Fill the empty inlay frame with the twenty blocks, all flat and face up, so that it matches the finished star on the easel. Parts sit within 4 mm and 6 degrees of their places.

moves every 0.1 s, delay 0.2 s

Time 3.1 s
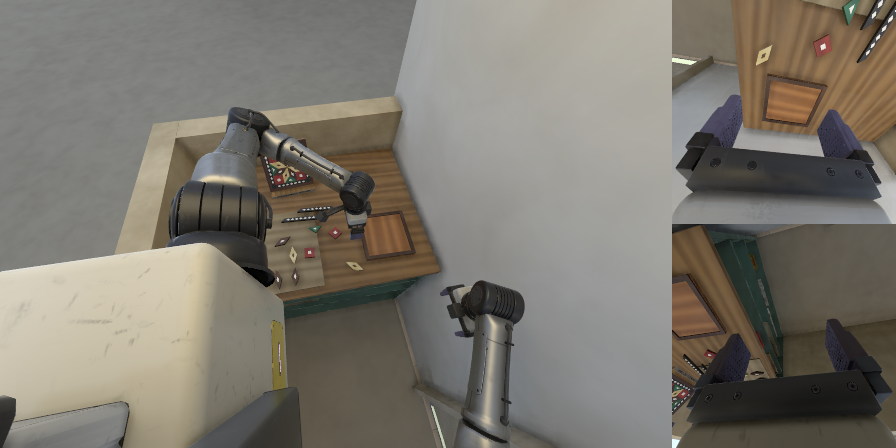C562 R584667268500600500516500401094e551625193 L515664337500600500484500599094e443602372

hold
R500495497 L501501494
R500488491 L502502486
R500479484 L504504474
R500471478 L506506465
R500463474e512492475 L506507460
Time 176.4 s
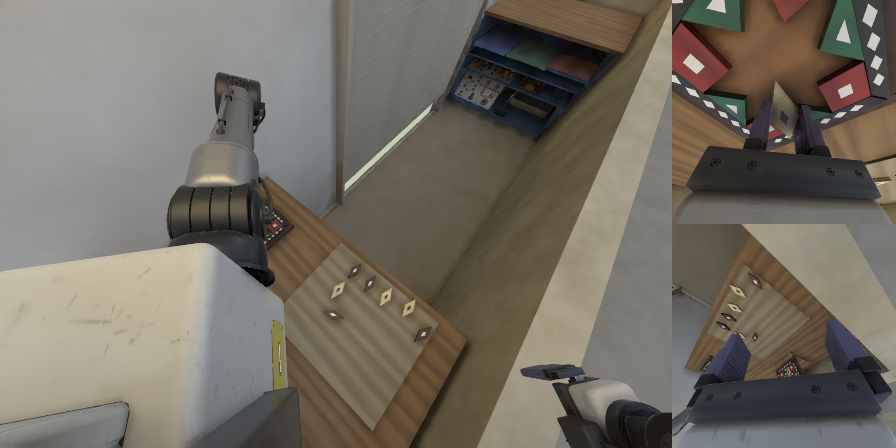C562 R582610227500600500516500401094e570576147 L421705348500600500600500503030e442586377

L501503499
L501502498
hold
hold
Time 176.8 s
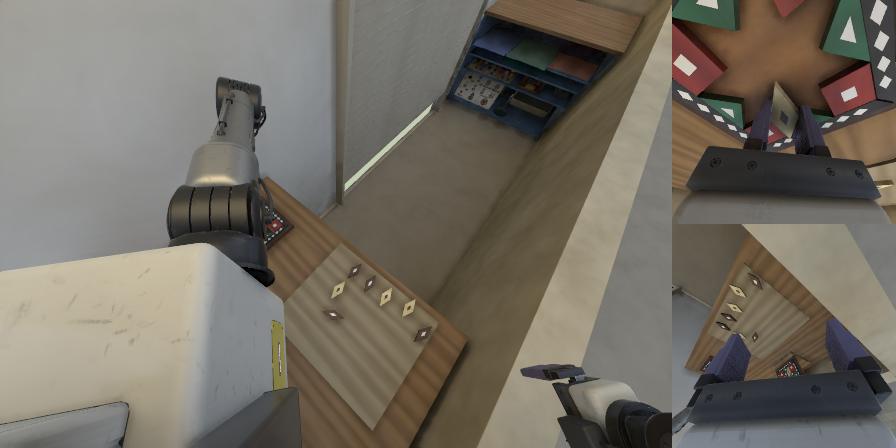C562 R582610227500600500516500401094e570576147 L422707347500600500600500503030e442587377

L500500499
hold
hold
hold
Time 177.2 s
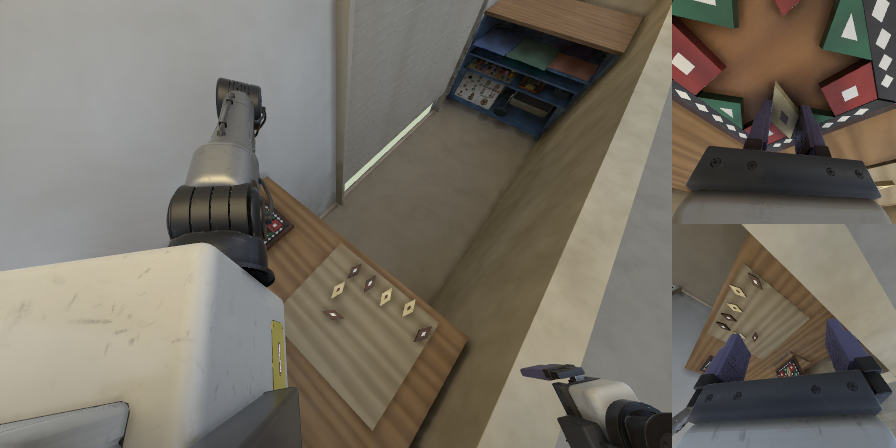C562 R582610227500600500516500401094e570576147 L422707347500600500600500503030e442587377

hold
hold
L501501499
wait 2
L501500499500500499514
L501500499500500499508
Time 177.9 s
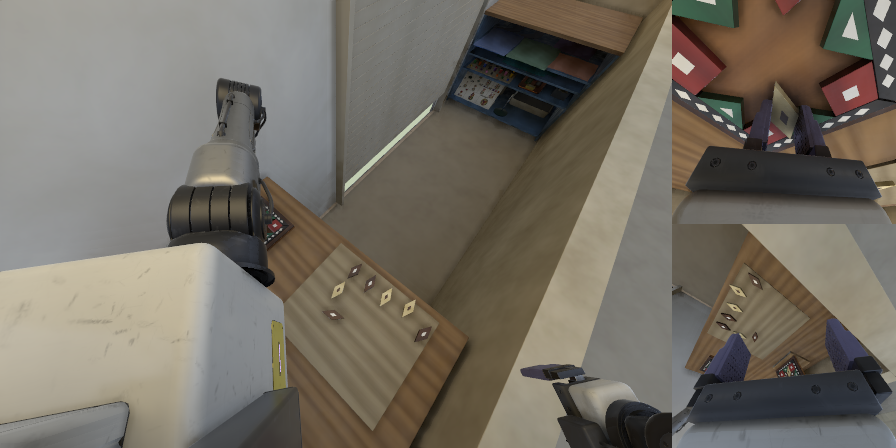C562 R582610227500600500516500401094e570576147 L422707347500600500600500503030e442587377

hold
hold
hold
hold
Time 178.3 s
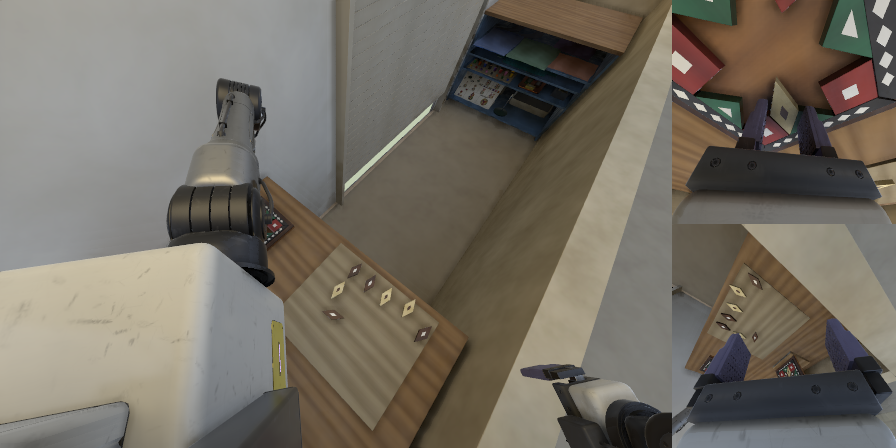C562 R582610227500600500516500401094e570576147 L422707347501600500600499503044e442588377

hold
hold
hold
hold
hold
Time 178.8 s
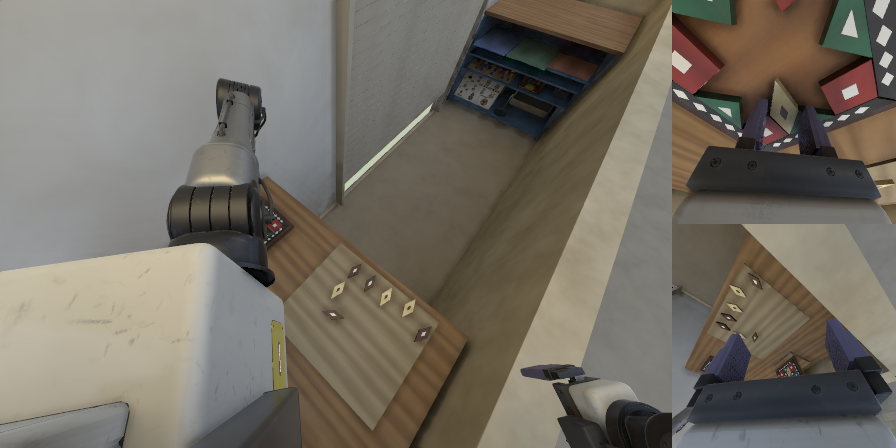C562 R582610227500600500516500401094e570576147 L422707347501600500600499503038e442587377

hold
L500494500
L501488499500500500506
L505487495500498500500
L511491489500496500500
L520493480500494500500
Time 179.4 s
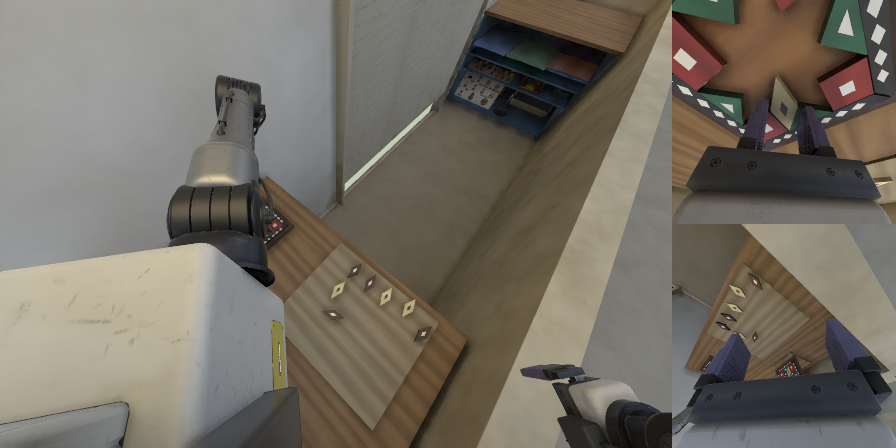C562 R582610227500600500516500401094e570576147 L422704346500600500600500503038e442584378

L526494474500492500500
L532496469500490500500
L536499464500488500500
L537500462500488500500
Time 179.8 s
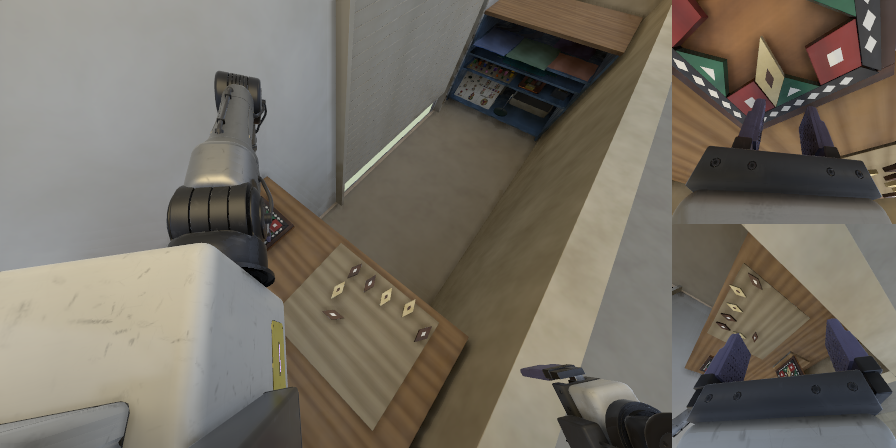C562 R582610227500600500516500401094e570576147 L431701337500600500599500513044e443585378

L537501462499488500500
L537501463500488500500e510529494
L538500462500488500500e513531493
L538500462500488500500
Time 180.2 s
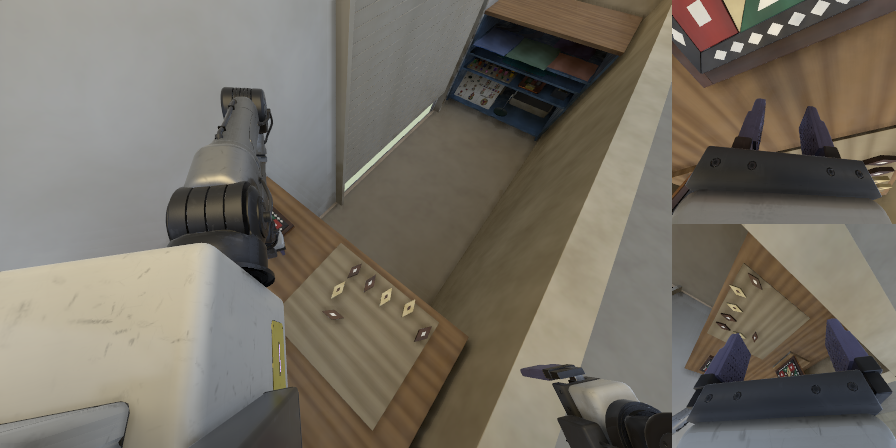C562 R582610227500600500516500401094e570576147 L449701319500600500594500533044e446596376

L537500463500488500500
L537500462500488500500
L537500462500487500500
L537500462500488499500
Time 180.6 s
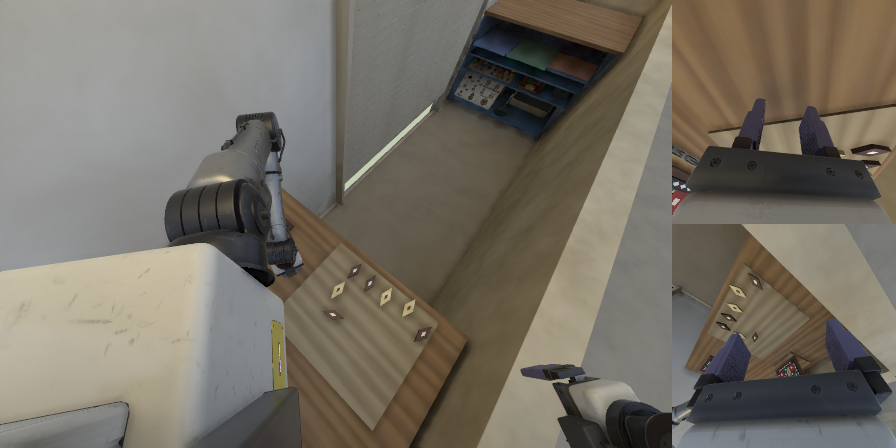C562 R582610227500600500516500401094e570576147 L465700303500600500587500550044e452611371

L537500463500488499500
L537500463500488500500
L537501464500488500500e525535473
L533502467500489500500
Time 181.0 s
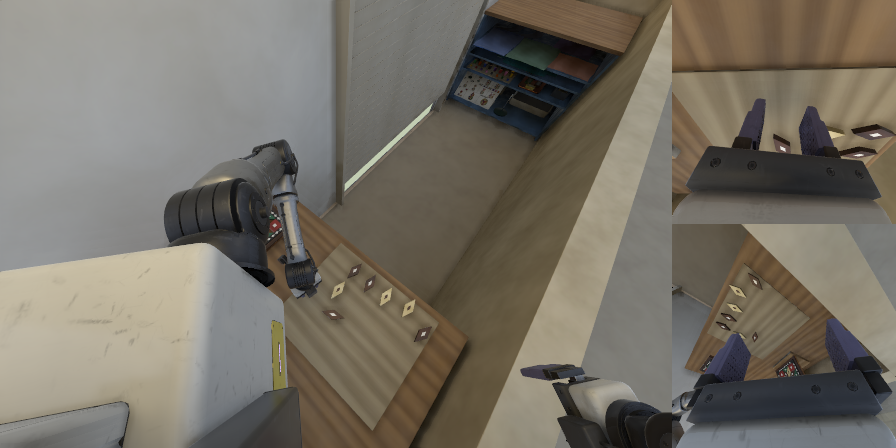C562 R582610227500600500516500401094e570576147 L481700287500600500576500565044e460627360

L529503471500491500500
L522505477500493500500
L517506483500494500500
L511505489500496500500
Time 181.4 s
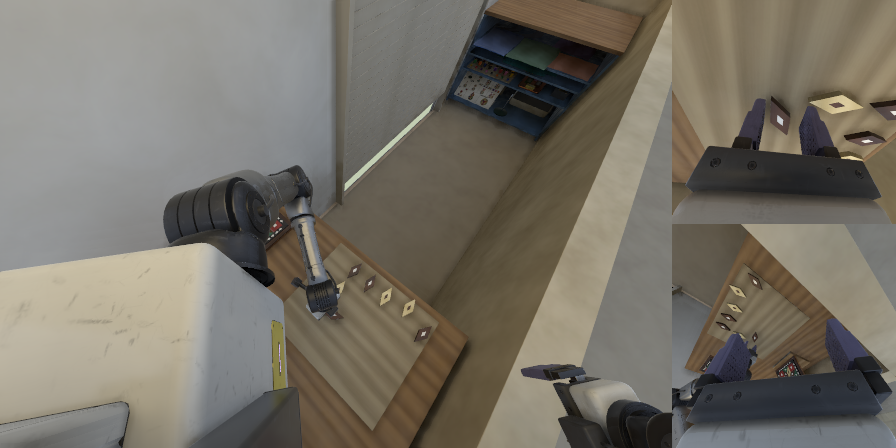C562 R582609227500600500516500401094e570576147 L493701275500600500567500574044e468638349

L507503493
L503502497
hold
hold
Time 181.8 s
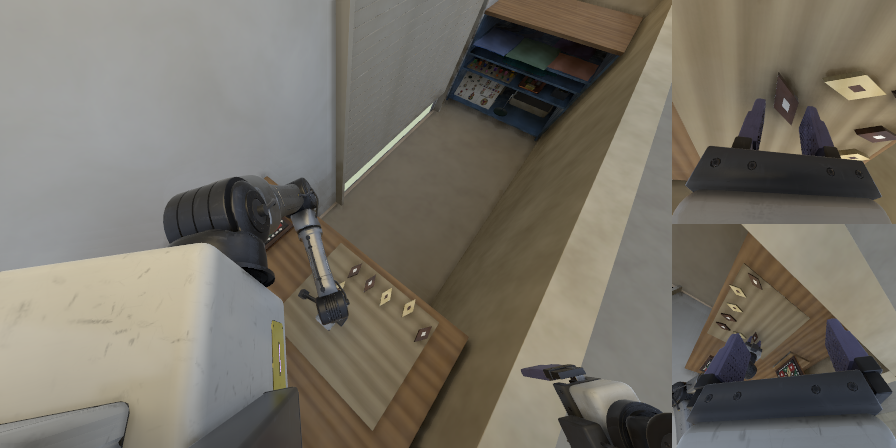C562 R582610227500600500516500401094e570576147 L497703270500600500563500577044e470642346

L500500500500499500500
hold
hold
hold
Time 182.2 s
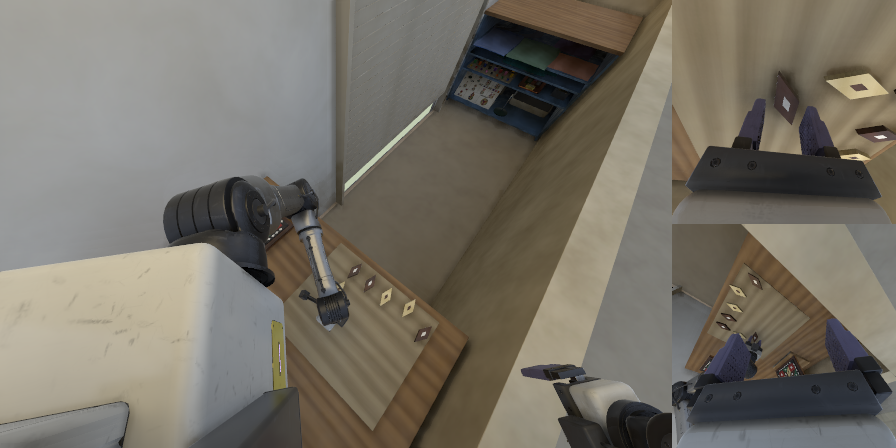C562 R582610227500600500516500401094e570576147 L498703270500600500563500578044e470642346

L500506502
L500512503499499500500
L499513503
L499510501
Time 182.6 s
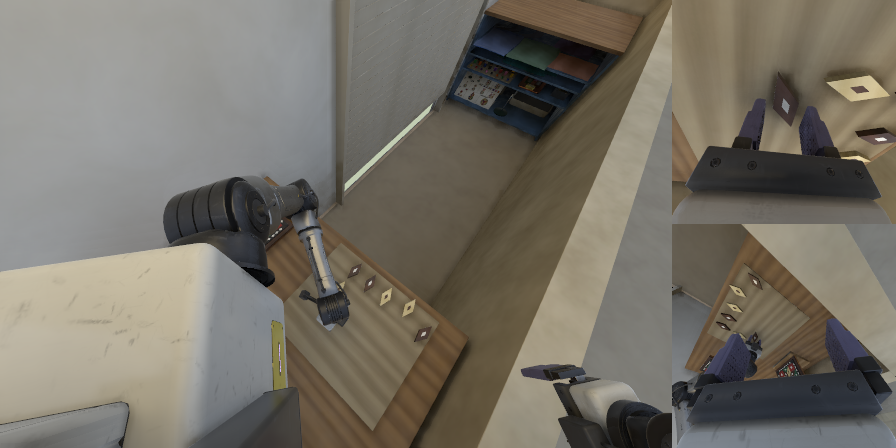C562 R582610227500600500516500401094e570576147 L498706271500600500562500578044e470642346

L500506500
L500504499
L500502500
hold
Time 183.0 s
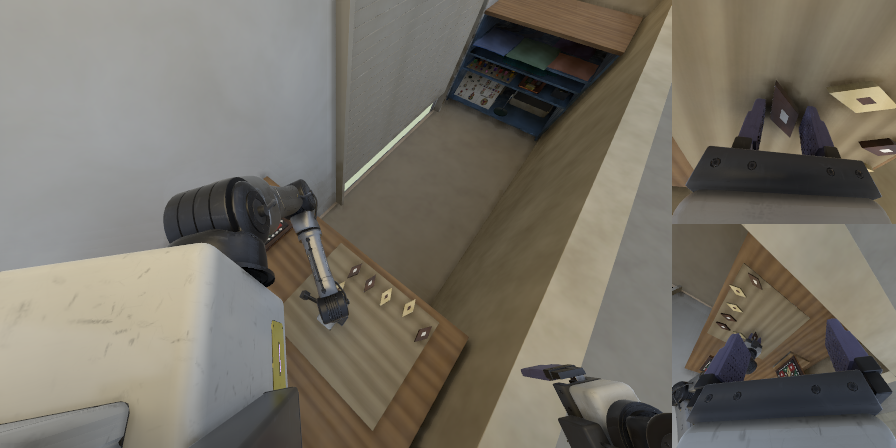C562 R582610227500600500516500401094e570576147 L497709271500600500562500579044e469642345

L500499500500500500460
L500500500500500500460
L500500500500500500460
hold
hold
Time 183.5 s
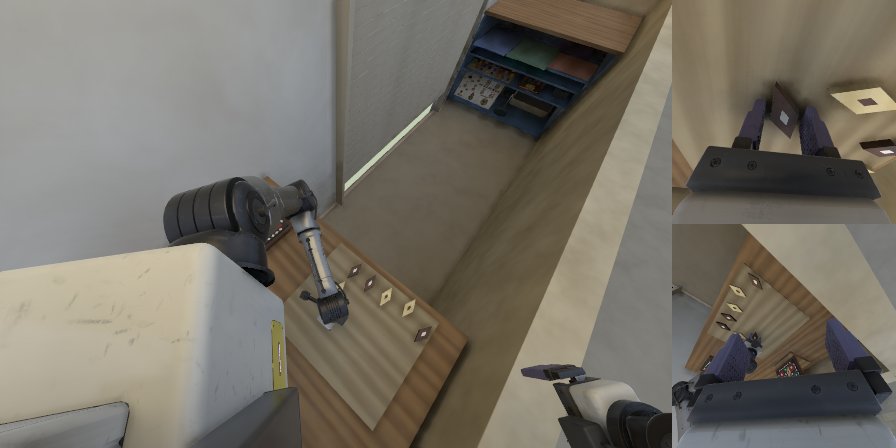C562 R582610227500600500516500401094e570576147 L497709271500600500562500579043e469642345

L500500500500500500466
hold
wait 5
L500493500
L500486501
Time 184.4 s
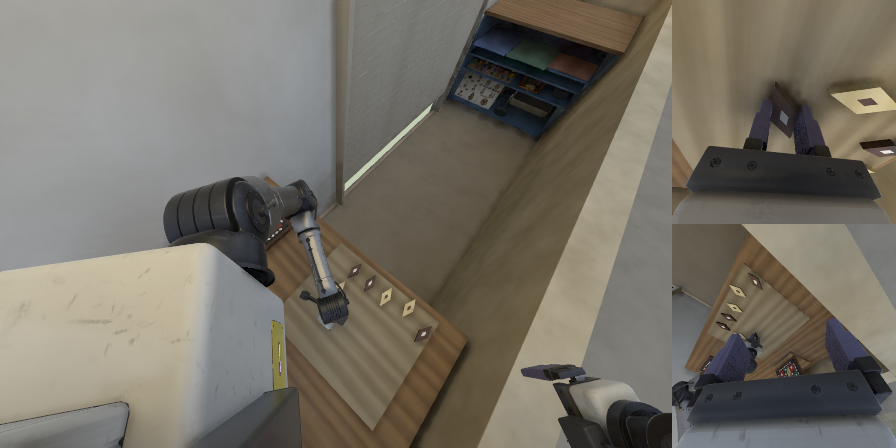C562 R582610227500600500516500401094e570576147 L497709271500600500562501579030e469642345

L496484506
L489485513
L481486522
L476488528500501500500e484475527
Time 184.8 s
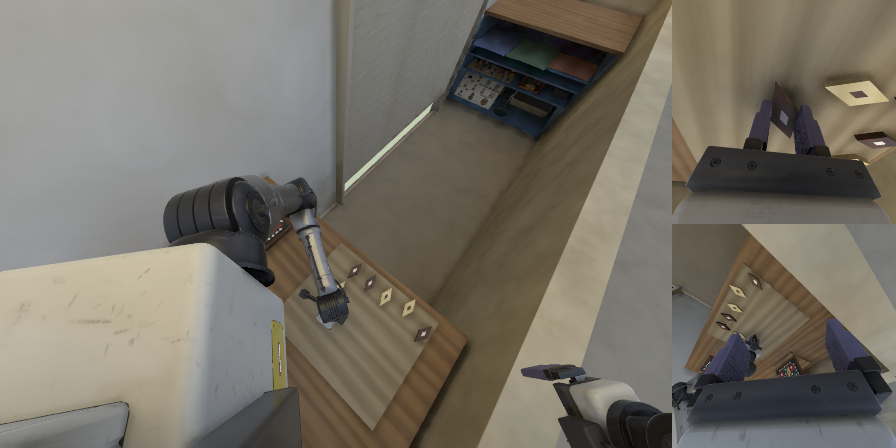C562 R582609227500600500516500401094e570576147 L496704273500600499562500579030e468639349

L470493534500502500500e480468530
L467498538e476464530
L465500541500501500500e476461528
L465501541500502500500
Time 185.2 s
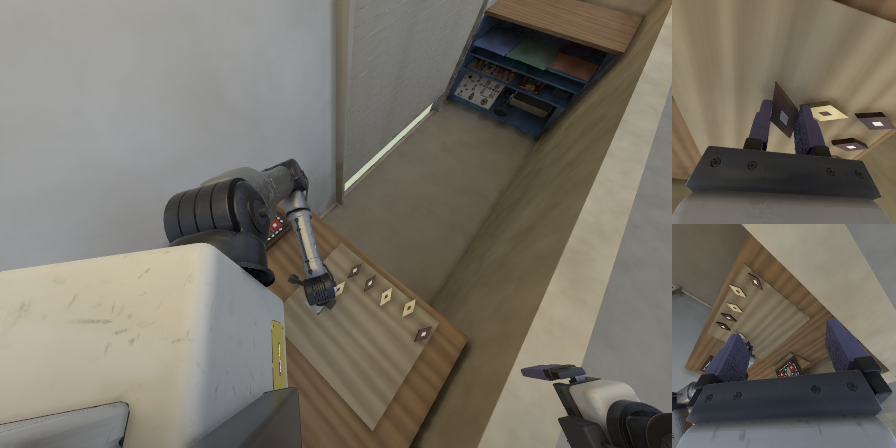C562 R582609227500600500516500401094e570576147 L483699288500600499563500577030e459626361

L465500540
L465500540500501500500
L465500540500502500500
L465500541
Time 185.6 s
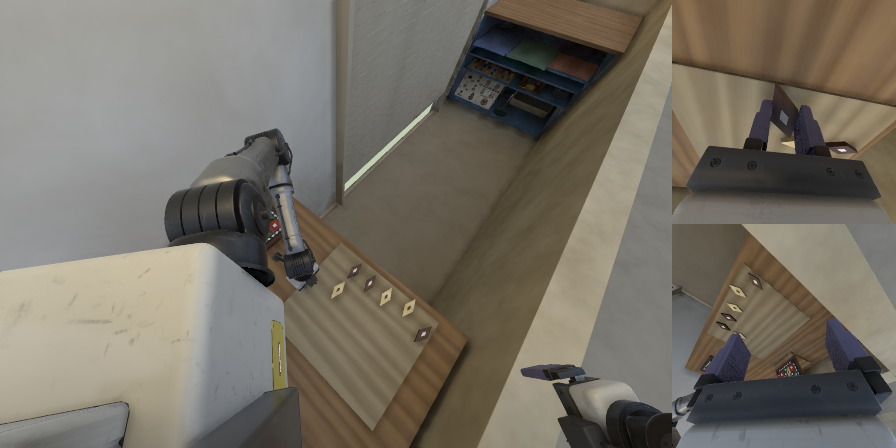C562 R582610227500600500516500401094e570576147 L470700303500600499565500576030e450608371

L466500541501501500500
L465500540500502500500
L465500540500502500500
L465500540
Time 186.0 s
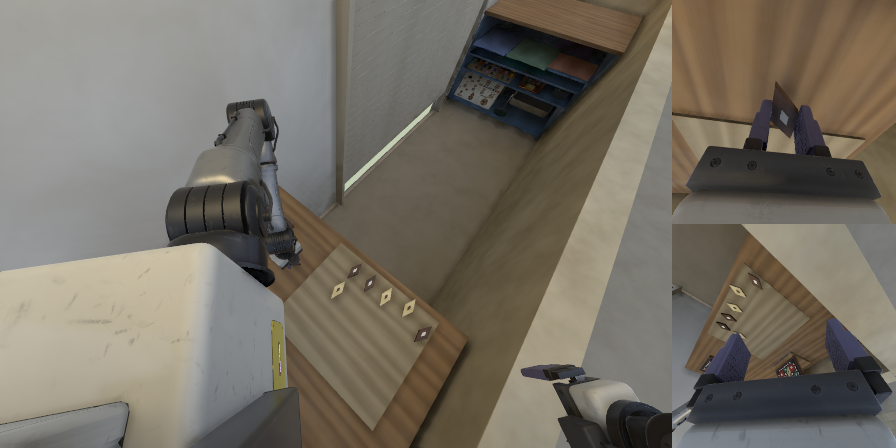C562 R582610227500600500516500401094e570576147 L455700321500600500567500575030e445592377

L465500541500501500500
L466500540500502500500
L469501536
L473504530
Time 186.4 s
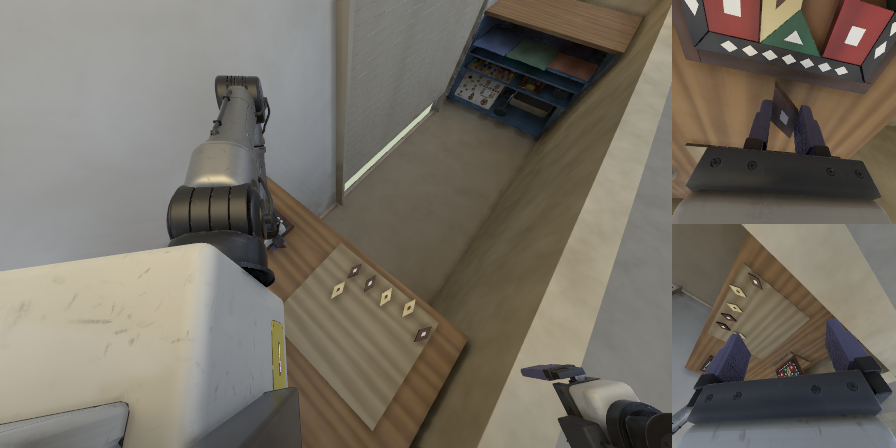C562 R582610227500600500516500401094e570576147 L440700338501600499568500573030e444581378

L478506524500501501500
L484507519
L490506513
L494504507
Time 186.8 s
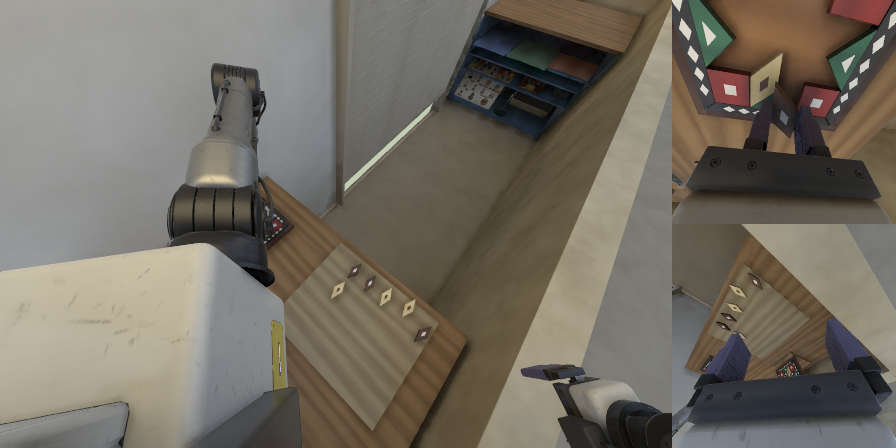C562 R582610227500600500516500401094e570576147 L428702352500600499570501572030e443580378

L497502503
hold
hold
hold
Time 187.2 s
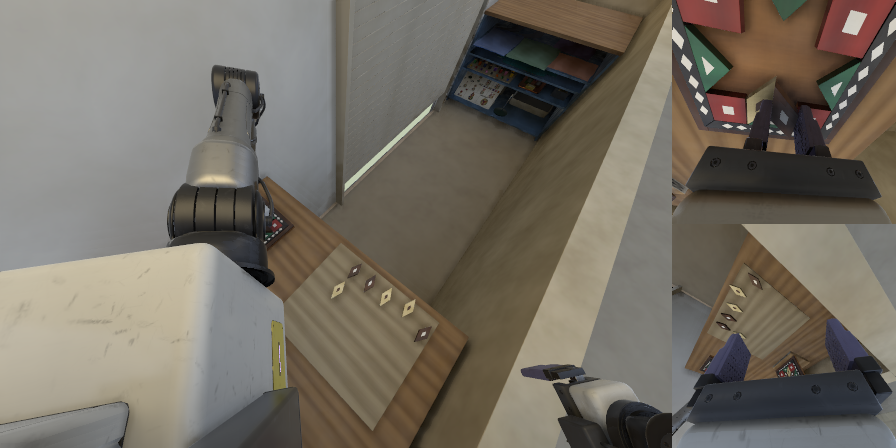C562 R582610227500600500516500401094e570576147 L426703353500600499570501572030e443581378

hold
hold
hold
L500500500500500499500
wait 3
L501502500
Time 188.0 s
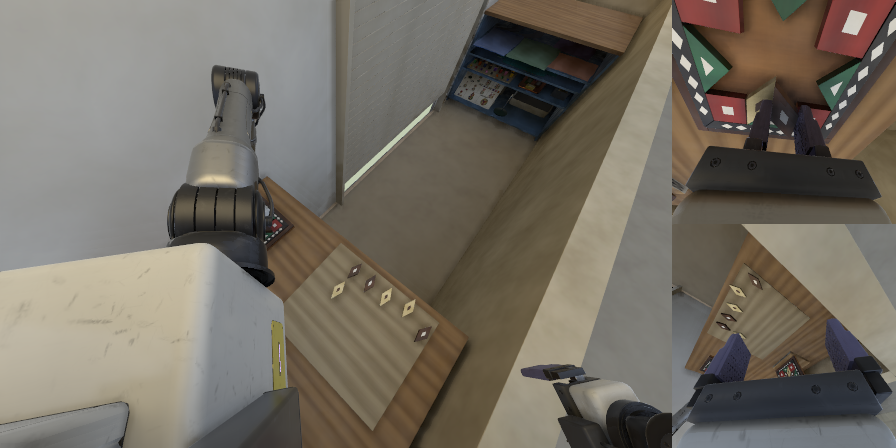C562 R582610227500600500516500401094e570576147 L426703353501600499570500572030e443581378

L501504500500499500500
L501506500
L501506500
L501505499
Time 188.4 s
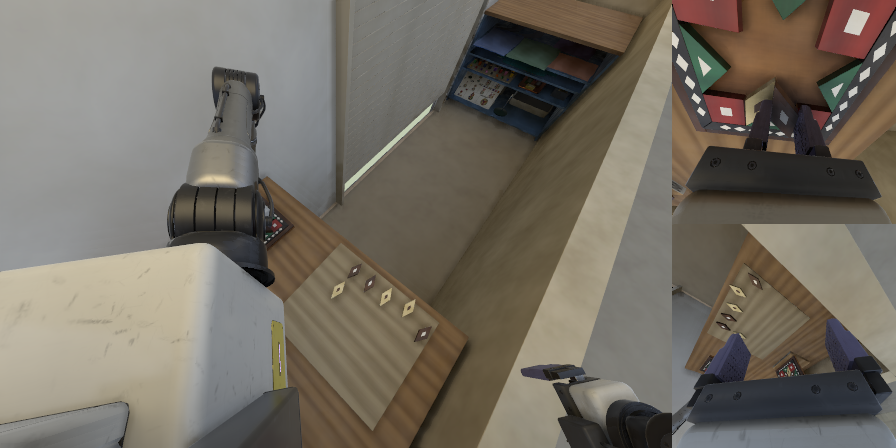C562 R582610227500600500516500401094e570576147 L427705354501600499569500572030e443582378

L501503499
L501502499
L501502499
L500501499
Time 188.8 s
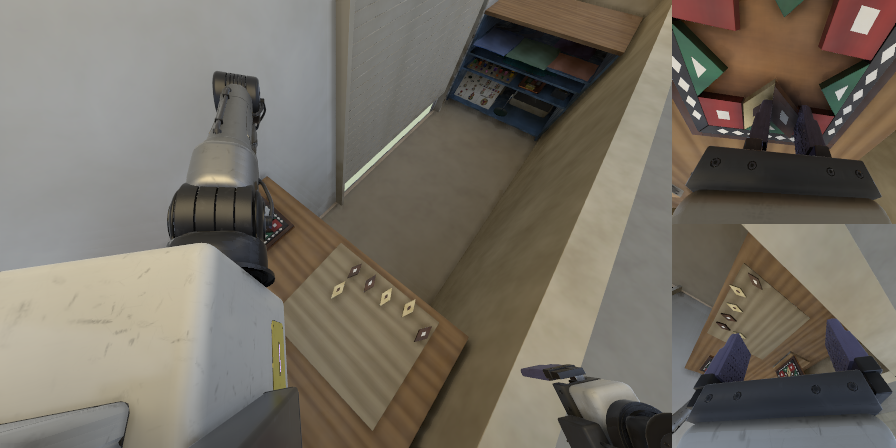C562 R582610227500600500516500401094e570576147 L427707353501600499569500572030e442584378

hold
hold
L500500500500500500515
L500500500500500500508
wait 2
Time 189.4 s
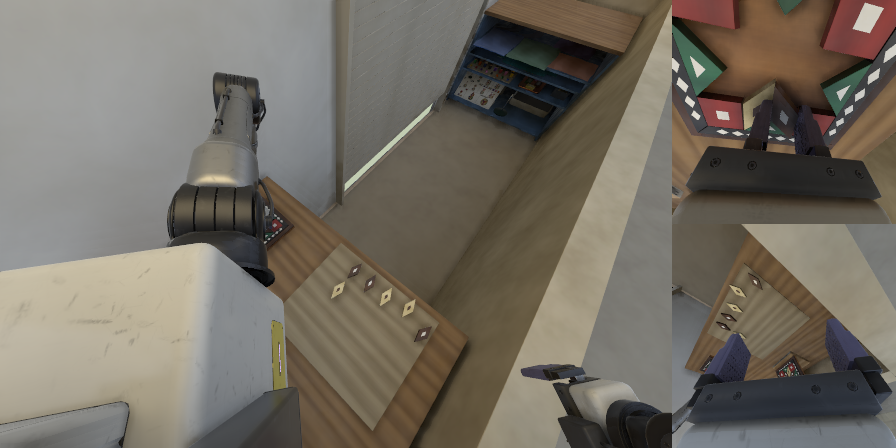C562 R582610227500600500516500401094e570576147 L427707353501600500569500572030e442584378

hold
hold
hold
hold
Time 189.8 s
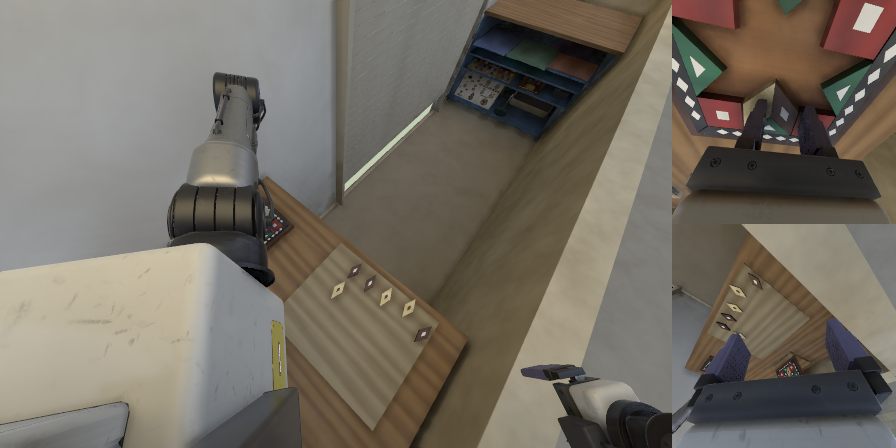C562 R582610227500600500516500401094e570576147 L427707353501600500569500572038e442584378

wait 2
L500494500
L501488499500501500506
L506487495500503500500
L513491490500505500500
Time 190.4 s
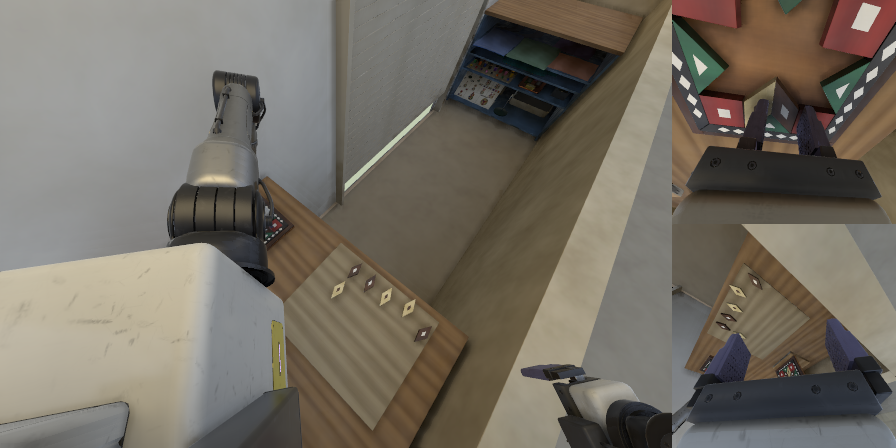C562 R582610227500600500516500401094e570576147 L428703353501600500570500572038e443582378

L522493483500509500500
L529494477500512500500
L535496472500515500500
L539499468500517500500
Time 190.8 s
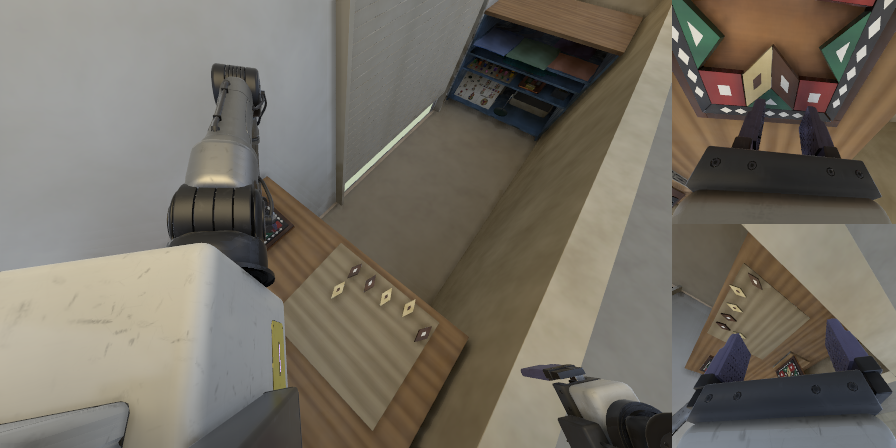C562 R582610227500600500516500401094e570576147 L436701346501600500578500563044e444580379

L541500467500518500500
L542500467500518500500
L541500467500518500500
L542501467500518500500e512527496
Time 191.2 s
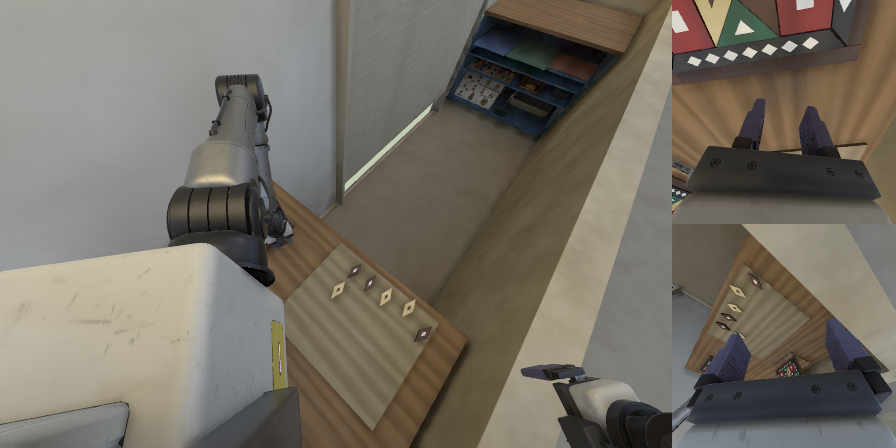C562 R582610227500600500516500401094e570576147 L455700330500600500592500538044e445586378

L541501467500518500500
L542500467500518499500
L541500467500518500500
L541500468500518500500
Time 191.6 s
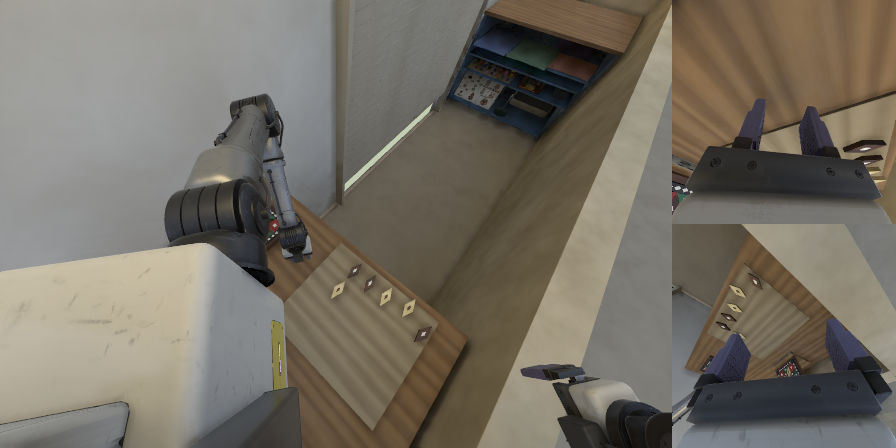C562 R582610227500600500516500401094e570576147 L473700316500600500599500512044e451599375

L542500467500518500500
L541500468500517500500
L537502470500516500500
L532504475500514500500
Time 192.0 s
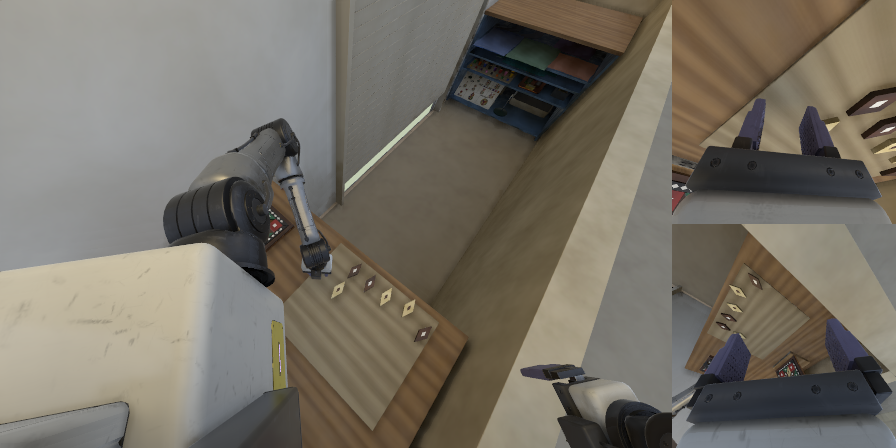C562 R582610227500600500516500401094e570576147 L489700304500600500599500488044e462614369

L525505480500511500500
L519505485500508499500
L512505491500505499500
L507504495500503500500
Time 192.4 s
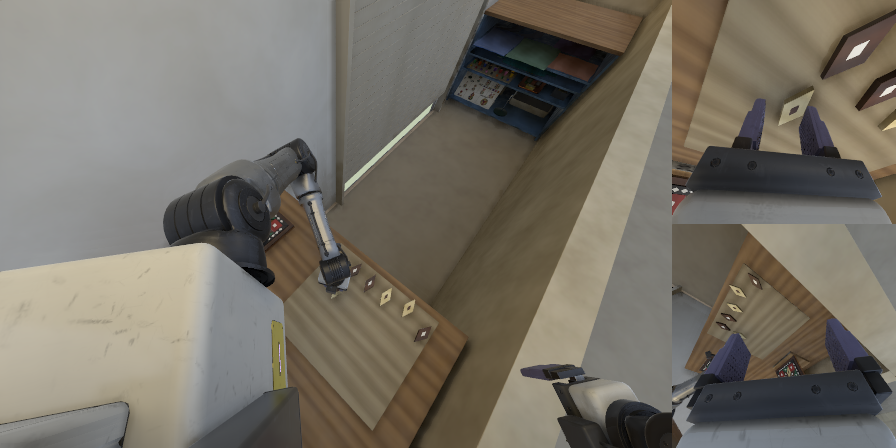C562 R582610227500600500516500401094e570576147 L501703294500600500595500470044e471623363

hold
L501500499
hold
hold
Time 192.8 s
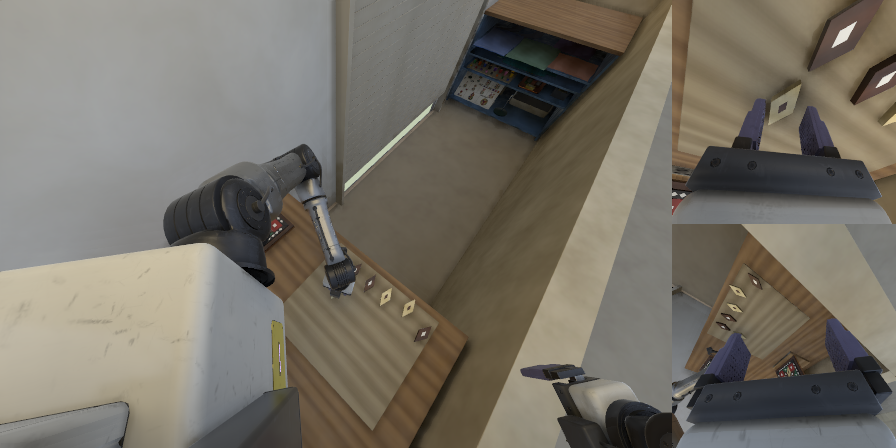C562 R582610227500600500516500401094e570576147 L502703293500600500595500469044e473624362

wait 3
L499507499
L498513497500499500500
L499513497
L500510499
L500506501
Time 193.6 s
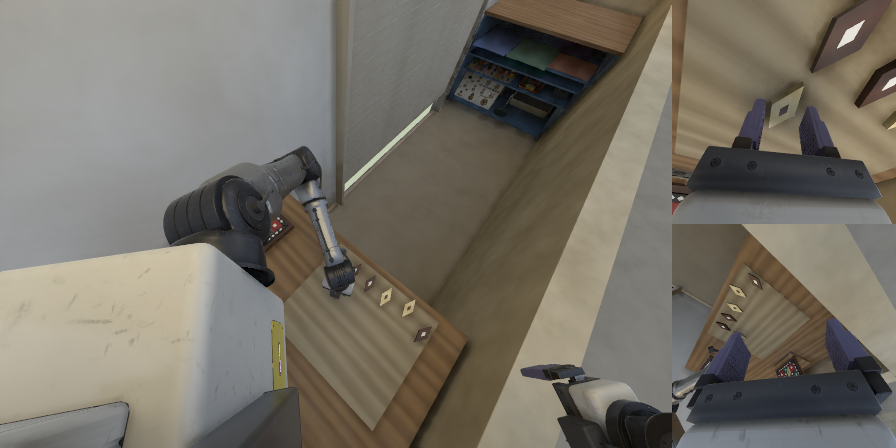C562 R582610227500600500516500401094e570576147 L502707292500600500595500469044e473626360

L500504500
hold
hold
L500500500500500500460
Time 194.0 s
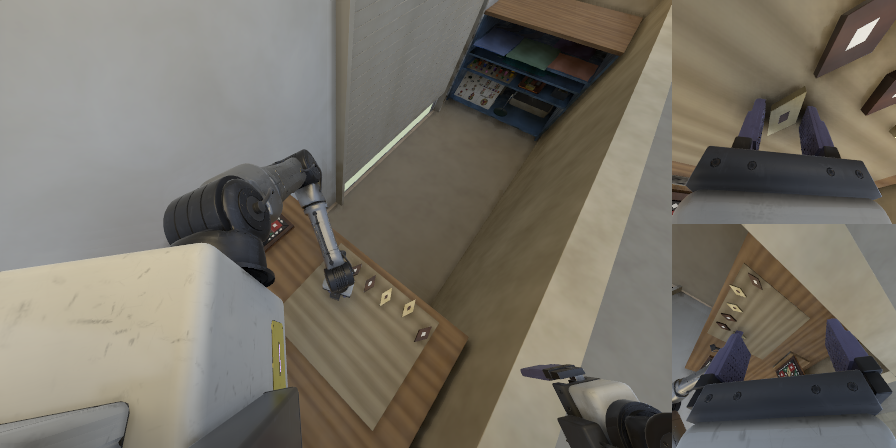C562 R582610227500600500516500401094e570576147 L502709292500600500595500469044e473627360

L500500500500500500460
L500500500500500500460
L500500500500500500460
L500500500500500500467
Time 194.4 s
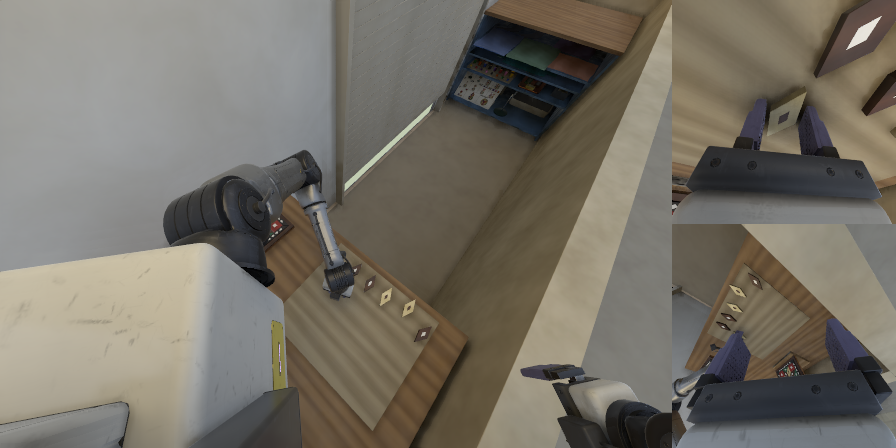C562 R582610227500600500516500401094e570576147 L502709292500600500595500469033e473627360

hold
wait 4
L500493500
L499485501
L494483506
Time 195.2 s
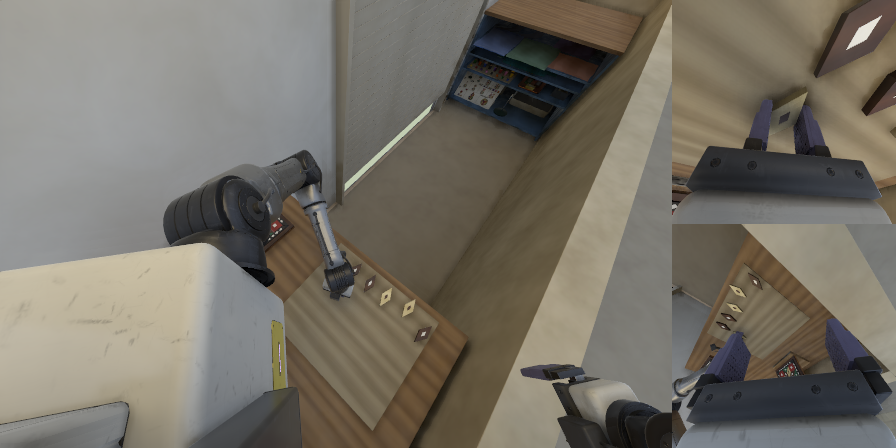C562 R582610227500600500516500401094e570576147 L502708292500600500595500469030e473627360

L488485511500502500500
L480487517500504500500
L474489523500504500500
L468494529500505500500
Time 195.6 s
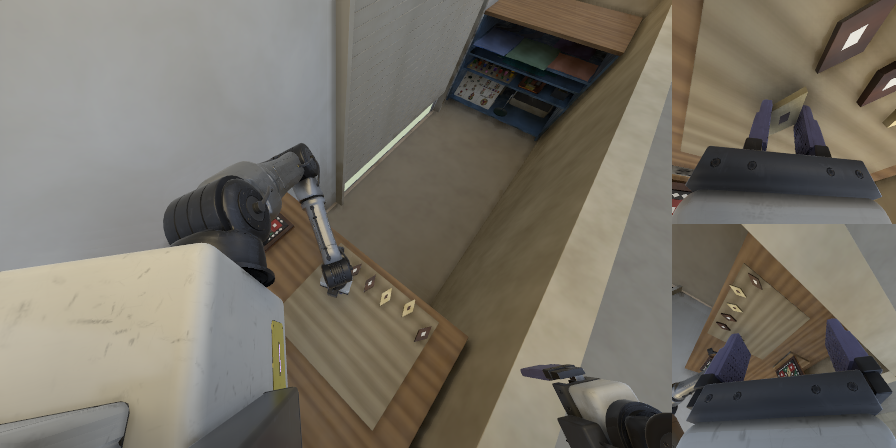C562 R582610227500600500516500401094e570576147 L498702295500600500595500467030e469620365

L465498533500506500500
L463500534500507500500
L463500534500507500500
L463500533500506500500
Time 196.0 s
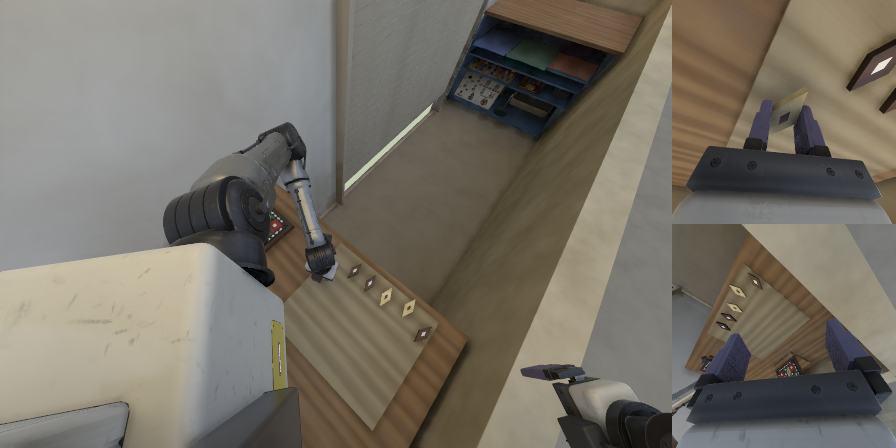C562 R582610227500600500516500401094e570576147 L482700310500600500591500459030e459607373

L462500534500506500500
L462500534500506500500
L463500534500506500500
L463500534500507500500
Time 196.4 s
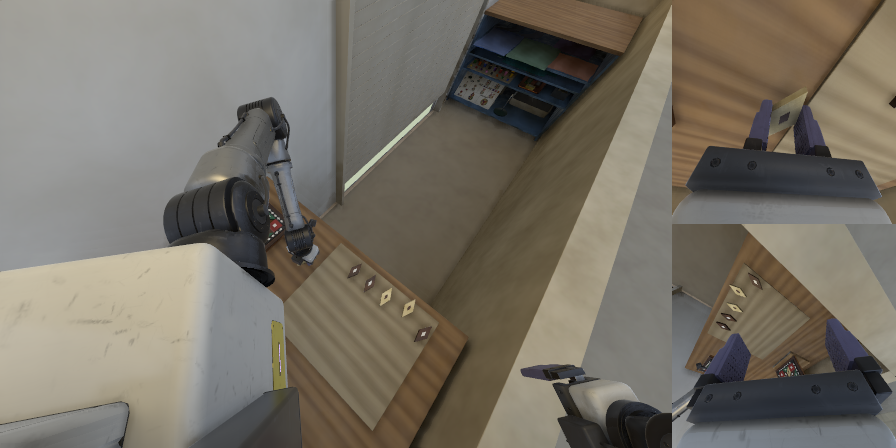C562 R582610227500600500516500401094e570576147 L468700323501600500587499451030e451593377

L463500534500507500500
L463500533500506501500
L463500533501506500500
L463499534501506500500
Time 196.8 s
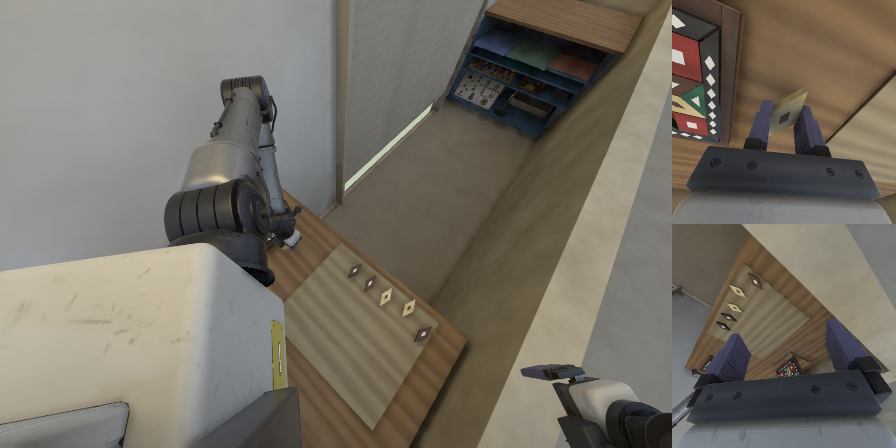C562 R582610227500600500516500401094e570576147 L450700339500600500581500442030e446582379

L463500534500506500500
L467502530500506500500
L471504526500505500500
L477506520500504500500
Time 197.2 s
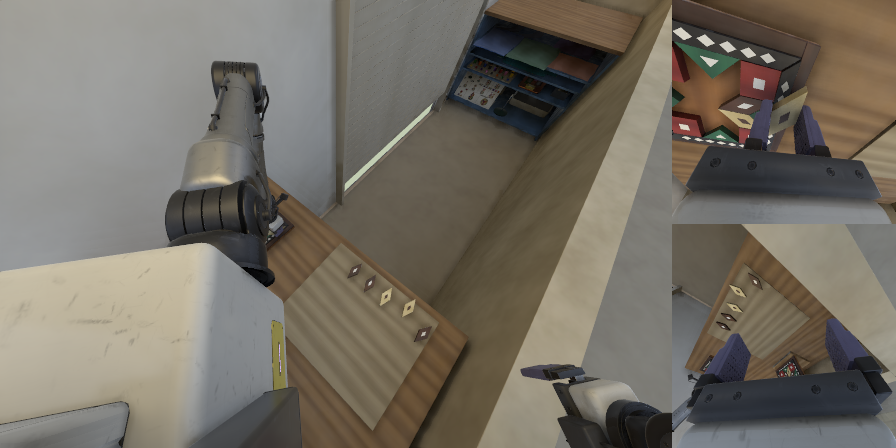C562 R582610227500600500516500401094e570576147 L435700353501600500576500435030e445577379

L483507515500503501500
L489506510
L493504506500501500500
L497502503
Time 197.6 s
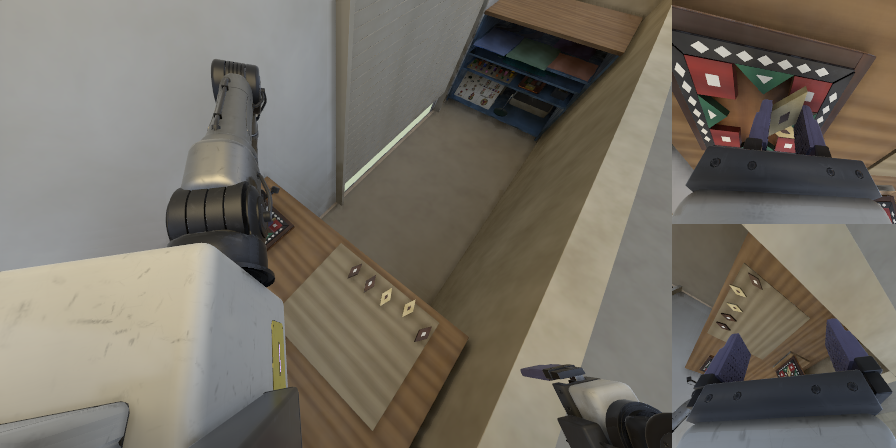C562 R582610227500600500516500401094e570576147 L427703360500600500573500431030e444579379

L499501501
hold
hold
hold
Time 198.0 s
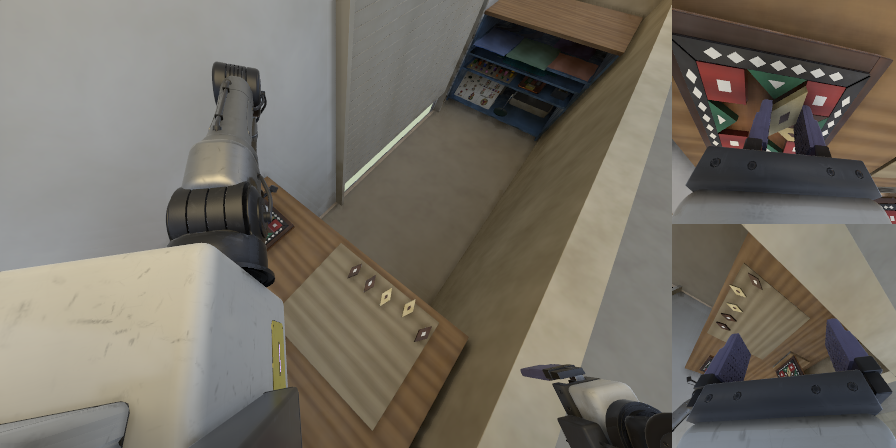C562 R582610227500600500516500401094e570576147 L426704361500600500572500431030e444579379

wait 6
L500502500
L499504500
L499505499
L500506500
L501505500
L502503500
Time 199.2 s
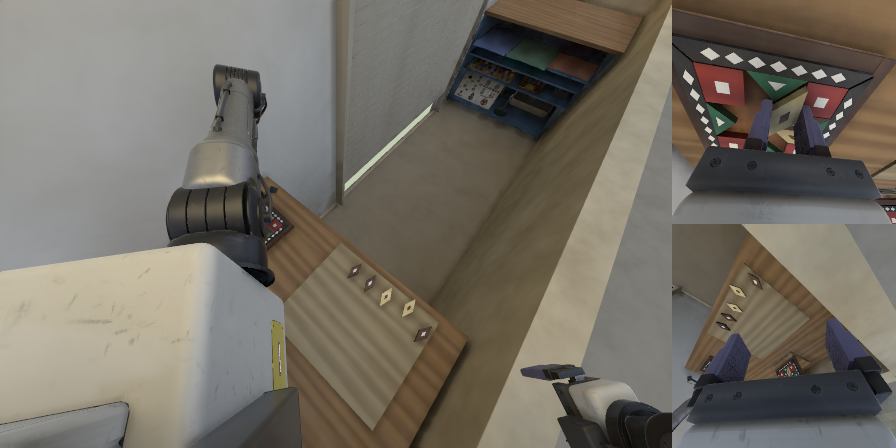C562 R582610227500600500516500401094e570576147 L426706361500600500572500431030e444581378

L502502500
L502502500
hold
hold
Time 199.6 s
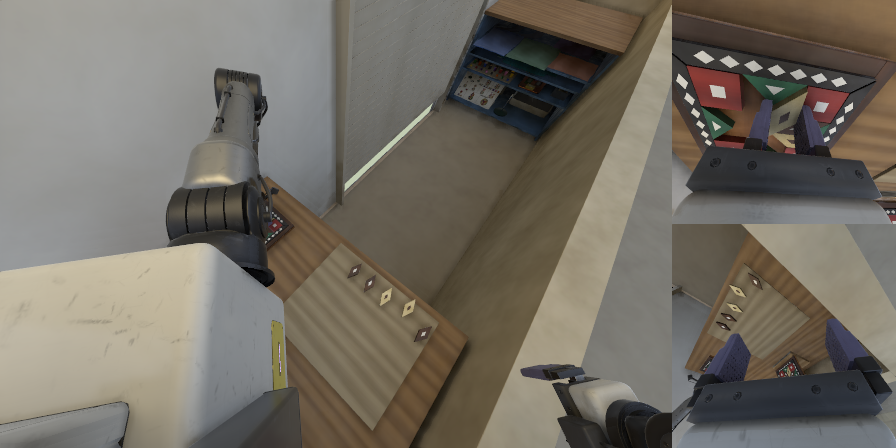C562 R582610227500600500516500401094e570576147 L427707361500600500572500431030e444583378

hold
L500500500500500500515
L500500500500500500508
hold
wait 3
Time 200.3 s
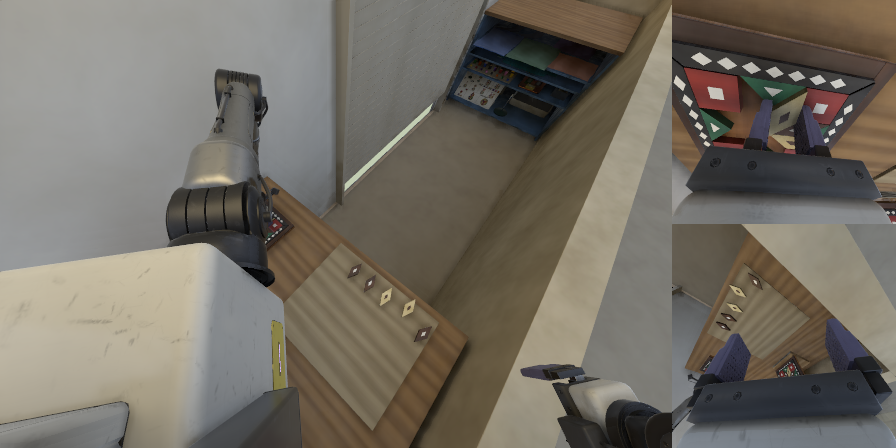C562 R582610227500600500516500401094e570576147 L427707361500600500572500431038e444583378

hold
hold
L500493500
L501487500500500500506
L507487497
